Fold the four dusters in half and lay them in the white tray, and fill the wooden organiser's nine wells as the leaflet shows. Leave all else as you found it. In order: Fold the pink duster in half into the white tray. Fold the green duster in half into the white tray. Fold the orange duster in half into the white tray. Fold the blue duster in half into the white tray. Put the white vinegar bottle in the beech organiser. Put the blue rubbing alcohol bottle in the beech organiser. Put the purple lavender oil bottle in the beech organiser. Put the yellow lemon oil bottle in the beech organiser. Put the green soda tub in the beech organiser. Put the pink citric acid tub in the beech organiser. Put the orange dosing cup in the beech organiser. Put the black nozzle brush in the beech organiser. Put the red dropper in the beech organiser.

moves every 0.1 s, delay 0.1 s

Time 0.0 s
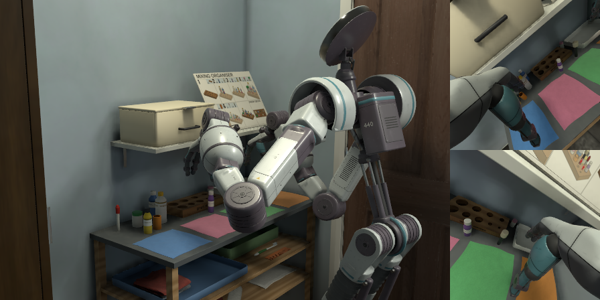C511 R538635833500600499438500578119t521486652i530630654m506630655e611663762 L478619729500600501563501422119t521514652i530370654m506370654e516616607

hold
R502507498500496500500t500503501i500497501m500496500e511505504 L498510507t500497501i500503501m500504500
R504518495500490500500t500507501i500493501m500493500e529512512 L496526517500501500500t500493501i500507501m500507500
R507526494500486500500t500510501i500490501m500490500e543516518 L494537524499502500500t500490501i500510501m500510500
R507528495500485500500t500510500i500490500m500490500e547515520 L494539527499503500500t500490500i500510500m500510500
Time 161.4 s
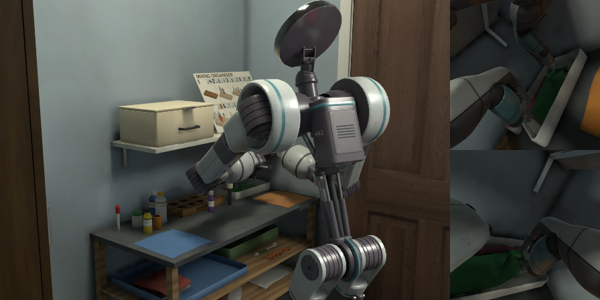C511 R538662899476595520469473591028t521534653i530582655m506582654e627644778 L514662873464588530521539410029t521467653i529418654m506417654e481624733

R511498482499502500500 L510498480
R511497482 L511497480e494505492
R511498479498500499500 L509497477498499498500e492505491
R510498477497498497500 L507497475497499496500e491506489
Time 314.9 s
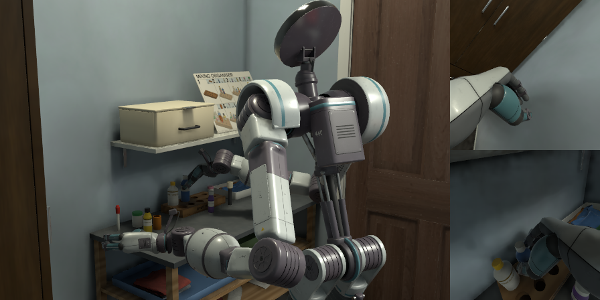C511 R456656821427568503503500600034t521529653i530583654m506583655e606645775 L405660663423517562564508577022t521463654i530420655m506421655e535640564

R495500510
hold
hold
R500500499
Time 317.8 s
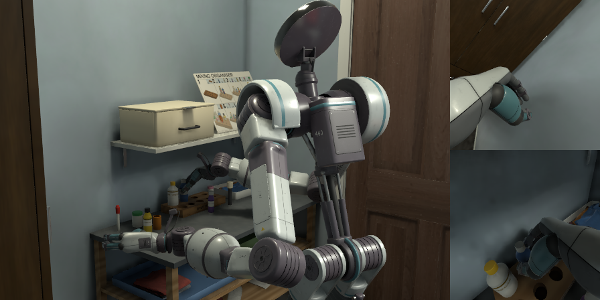C511 R455662825428570501502500600034t521529653i530583654m506583655e605645776 L406660663423517562564508577022t521463654i530420655m506421655e535640564

R500504500
R500503500
R500503499
R500503500
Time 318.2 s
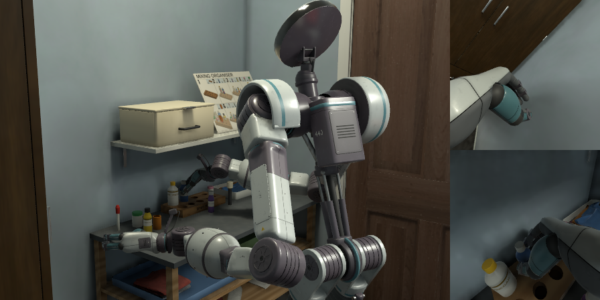C511 R455664825428570501502500600034t521529653i530583654m506583655e605644776 L406660663423517562564508577022t521463654i530420655m506421655e535640564

R500502500
R500502500
hold
R501502500
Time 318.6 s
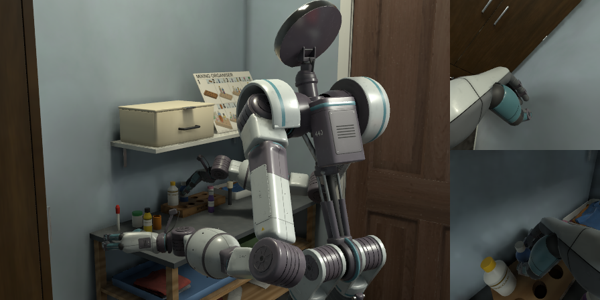C511 R455665825428570501502500600034t521529653i530583654m506583655e605645776 L406660663423517562564508577022t521463654i530420655m506421655e535640564

hold
R500502500
hold
R500500500
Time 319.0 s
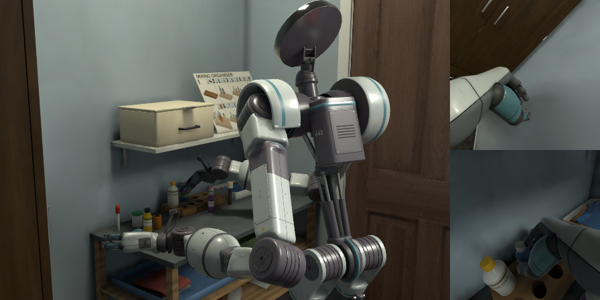C511 R455665825428569501502500600034t522529653i530583654m506583655e605645775 L406660663423517562564508577022t521463654i530420655m506421655e535640564

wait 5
Rt501512497i499492498
Rt501506499i500497499m500498499
Rt500500501i501500500m500501500
Rt500499500i500501500
Rm500501500
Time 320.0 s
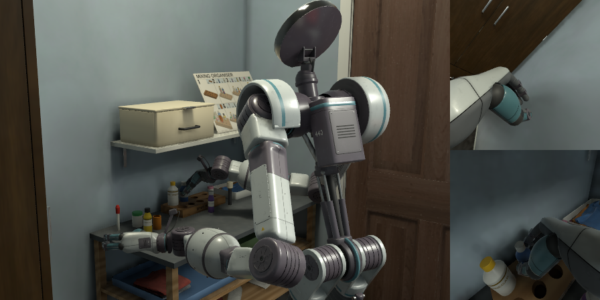C511 R455665825428570501502500600037t522527653i530585654m506584655e605645776 L406660663423517562564508577022t521463654i530420655m506421655e535640564

Rt500500499i500501500m500501500
Rt500499500i500502500m500502500
Rt500495500i500507500m500506500
Rt500491500i500509500m500510500
Rt500494500m500508500
Rt500499500i500503500
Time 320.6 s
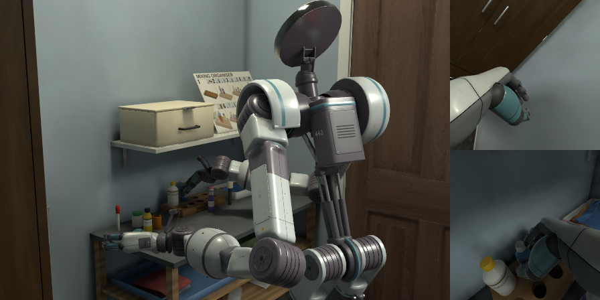C511 R455665825428570501502500600049t522522653i530592654m506591655e605645775 L406660663423517562564508577022t521463654i530420655m506421655e535640564

hold
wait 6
R499500499
hold
hold
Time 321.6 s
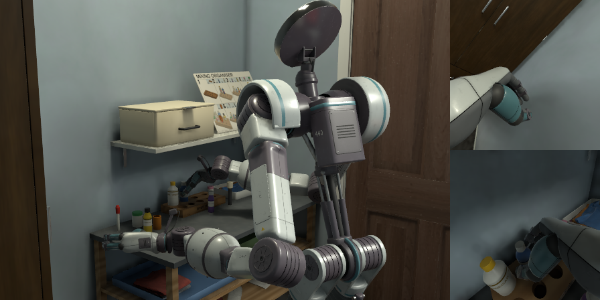C511 R455665825428570501502500600053t522521653i530595654m506595655e605645775 L406660663423517562564508577022t521463654i530420655m506421655e535640564

hold
R506498500
R511496500500501500500
R514496500500502500500
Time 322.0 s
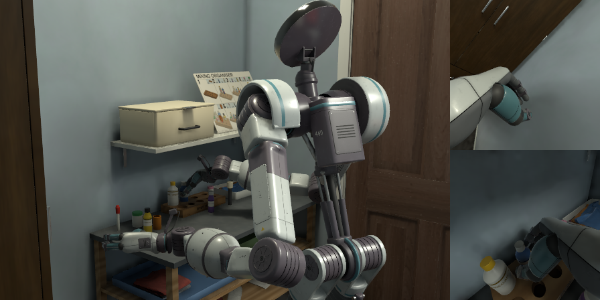C511 R456664825428570502502500600053t522521653i530595654m506595655e606645775 L405660663423517562564508577022t521463654i530420655m506421655e535640564

R513495499
R513495500500501500500
R513495500500502500500
R516493495500505500500
